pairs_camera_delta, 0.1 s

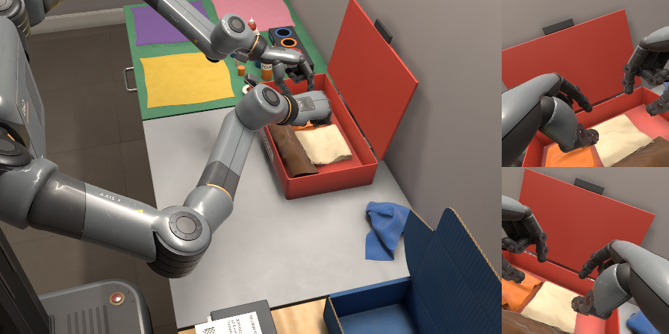R 144 -115 1239, 18 31 93, 92 -38 -6, 17, tips 17 23 124, 26 70 125, 6 43 75, -13 40 67. L 120 -186 1310, 36 83 43, -93 37 7, 16, tips 17 -24 124, 26 -69 125, 6 -44 75, -13 -41 67. Base. Camera 971, 1 -69 -72

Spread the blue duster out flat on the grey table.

R: position x=+2 y=+12 z=-12 rotation rx=-2.5 ry=-1.8 rz=-1.8 grip=+1 thumb thumb_x=+0 thumb_y=-1 thumb_z=+0 index index_x=+0 index_y=+0 index_z=+0 middle middle_x=+0 middle_y=+0 middle_z=-1 ring ring_x=+0 ring_y=+1 ring_z=+0 | L: position x=+0 y=+0 z=+0 grip=+1 thumb thumb_x=+0 thumb_y=+0 thumb_z=+0 index index_x=-1 index_y=+0 index_z=+0 middle middle_x=+0 middle_y=+0 middle_z=+0 ring ring_x=+0 ring_y=+1 ring_z=-1 | base forward=+0 left=+0 turn_left=+0.0
